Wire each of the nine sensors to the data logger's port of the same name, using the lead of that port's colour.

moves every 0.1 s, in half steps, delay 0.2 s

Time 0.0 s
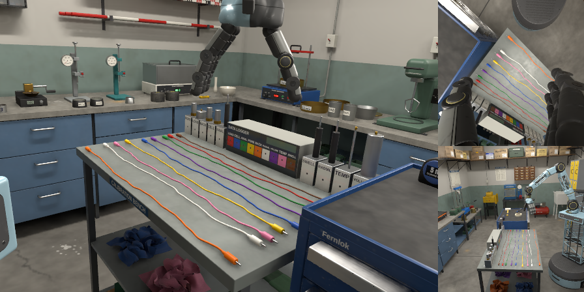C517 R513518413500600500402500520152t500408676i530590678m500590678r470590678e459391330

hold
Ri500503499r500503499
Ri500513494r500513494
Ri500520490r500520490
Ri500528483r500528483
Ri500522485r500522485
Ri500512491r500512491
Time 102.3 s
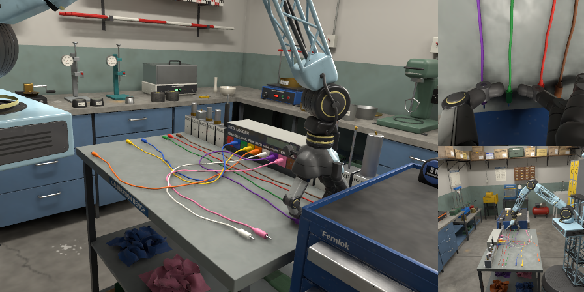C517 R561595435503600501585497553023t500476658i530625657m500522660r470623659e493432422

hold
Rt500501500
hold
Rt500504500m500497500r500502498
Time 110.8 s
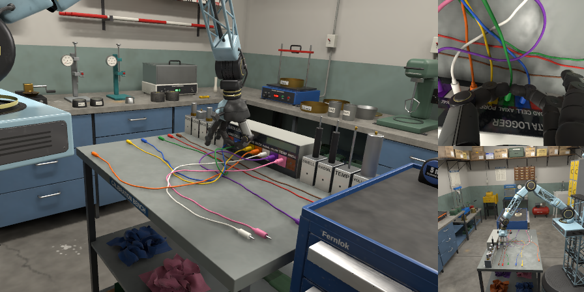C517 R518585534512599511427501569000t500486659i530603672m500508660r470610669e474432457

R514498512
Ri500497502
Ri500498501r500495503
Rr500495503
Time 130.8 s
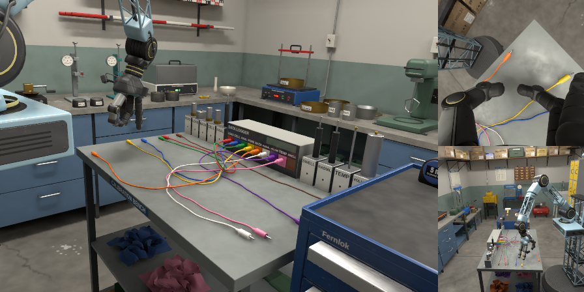C517 R417571530475594476511528596023t500476658i530623659m500522660r470624657e431417474

R487546508
R485554510
R489550505
R492538499
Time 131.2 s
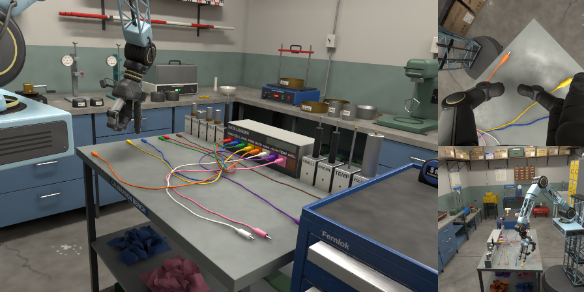C517 R415578531475594475510528595023t500476658i530623659m500522660r470624657e431422480

R489526491
R480516484
R471504479
R469490476
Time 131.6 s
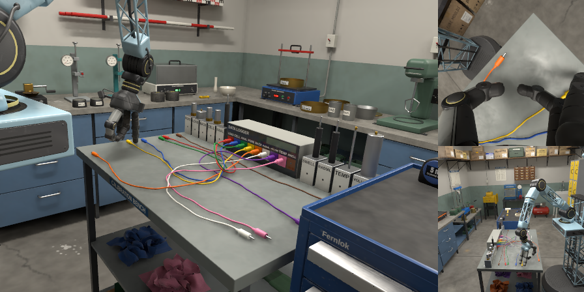C517 R412586530475594475511528595023t500476658i530623659m500522660r470624657e431425483

R482474482
R502462496
R532458516
R558460533
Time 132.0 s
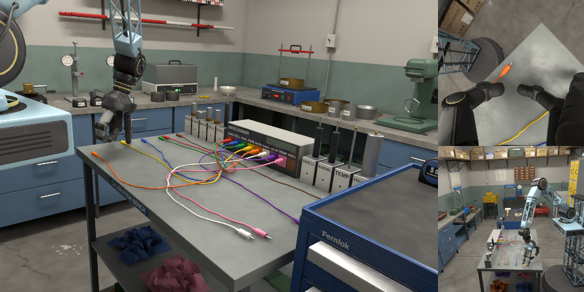C517 R408583527475594476511527596023t500476658i530623659m500522660r470625657e429421479

R580464543
R586466544
R569474536i500503497
R548484526
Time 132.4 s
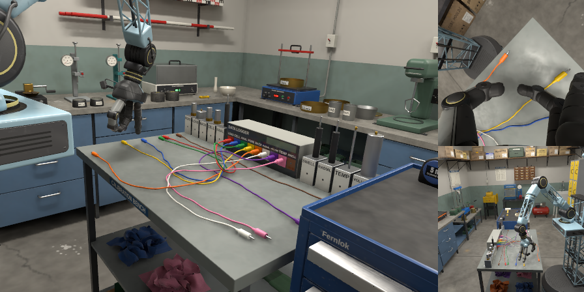C517 R420575534475594476511528596023t500476658i530623659m500522660r470625657e434421477

R522492513
hold
hold
hold
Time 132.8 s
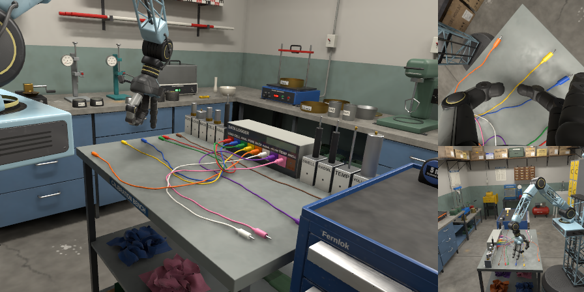C517 R429571538475594475510528595023t500476658i530623659m500522660r470625657e436422477

R496512500
R492528501
R488544503
R486554504
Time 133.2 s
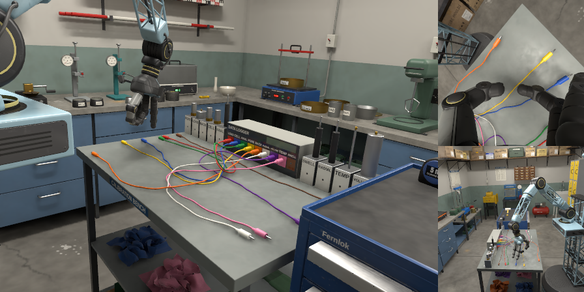C517 R428573538475594476511528596023t500476658i530623659m500522660r470625657e436423478

R490550501
R494538499
R491526493
R484518486
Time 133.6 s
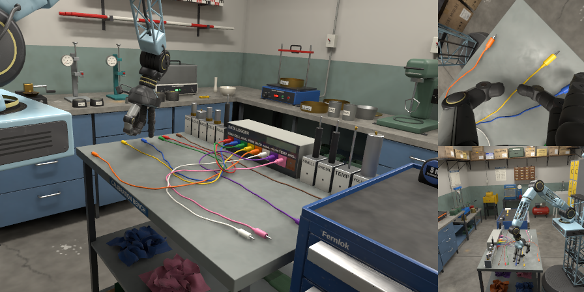C517 R426583539475594475510528595023t500476658i530623659m500522660r470625657e437429484

R471508477
R464500472
R469486474
R482474484
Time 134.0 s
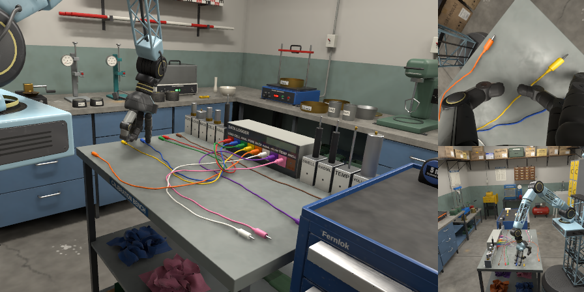C517 R422586535475594476511528596023t500476658i530623659m500522660r470625657e435428483

R504464502
R528460517
R555462536
R574468547
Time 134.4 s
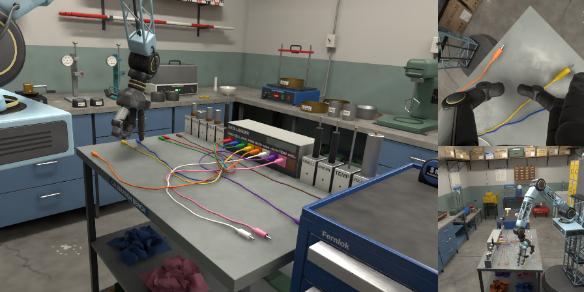C517 R420581534475594476511527596023t500476658i530623659m500522660r470625657e434424480

R583472554
R581474553
R563480541
R542488527
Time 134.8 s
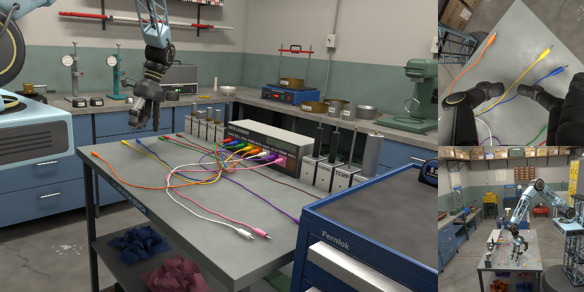C517 R435574544475594476510528596023t500476658i530623659m500522660r470625657e440427480

R520494514
R506498503
hold
hold
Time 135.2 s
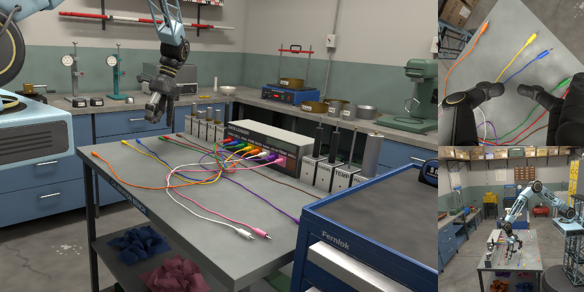C517 R443571548475594475510528595023t500476658i530623659m500522660r470625657e442429481

R498512500
R494528503
R492546503
R490556503
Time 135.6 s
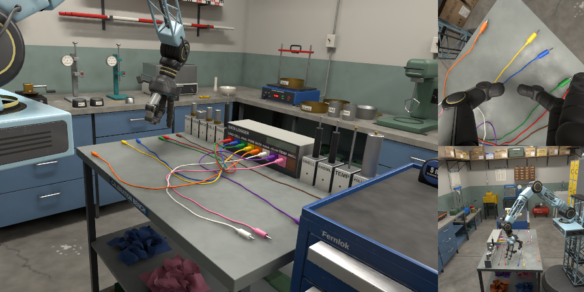C517 R442574549475594476511528595023t500476658i530623659m500522660r470625657e442431482

R492550501
R494538499
R489522491
R478516483
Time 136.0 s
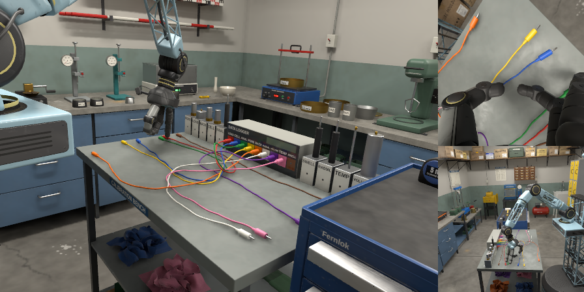C517 R441584549475594475511528595023t500476658i530623659m500522660r470625657e443437487

R467506474
R457502465
R455496463
R462488468
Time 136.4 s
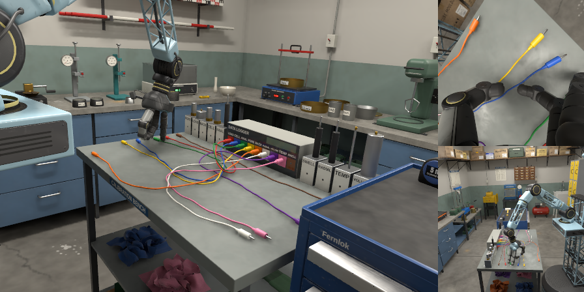C517 R434586544475594476511528596023t500476658i530623659m500522660r470625657e441434486

R477474481
R500462498
R527458523
R551460542
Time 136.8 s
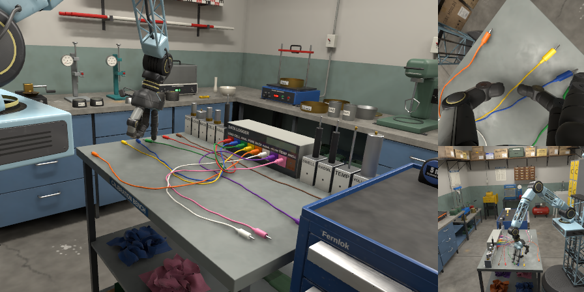C517 R429582540475594476511527596023t500476658i530623659m500522660r470625657e438428482

R569464556
R574466560
R560476549
R540484533
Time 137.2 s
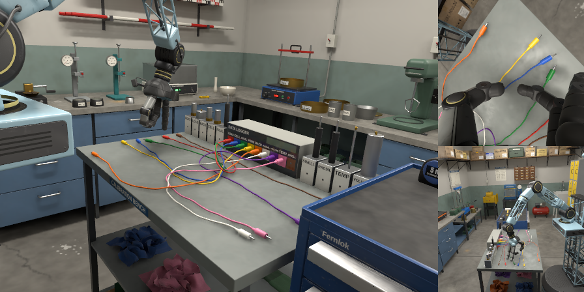C517 R442574550475594476511528595023t500476658i530623659m500522660r470625657e442432483

R520492516
hold
hold
hold
